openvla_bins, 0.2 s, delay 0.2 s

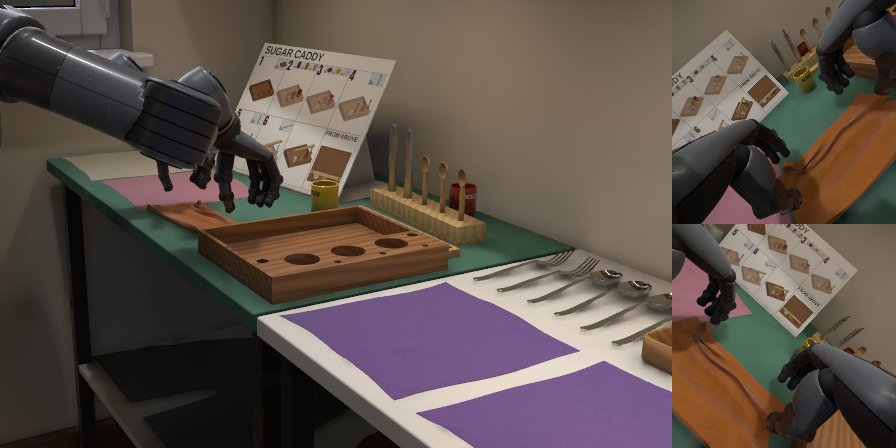R -158 -41 1545, -2 95 30, 66 -21 72, 43, tips 17 17 123, 26 76 124, 6 76 125, -15 76 121. L -279 -77 1667, -2 96 28, -87 12 -47, 46, tips 17 -17 123, 26 -79 125, 6 -80 124, -15 -77 121. Base. Camera 1264, 2 -96 -29

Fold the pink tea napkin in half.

129 114 128 128 137 131 145 128 126 128 128 130 128 128 130 128 128 130 128 132 115 131 128 135 130 165 128 131 128 129 125 128 128 124 128 128 125 128 128 128 128
